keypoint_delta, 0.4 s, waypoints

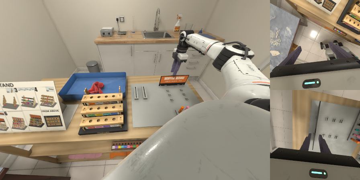R 312 413 615, 0 100 0, 7 0 -100, 34. L -450 238 -33, 0 100 0, 80 0 60, 128. Base. Head -37 45. Camera 562, 0 71 71, 100 0 0

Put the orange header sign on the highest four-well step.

R501551500500499501500499501 B500500500
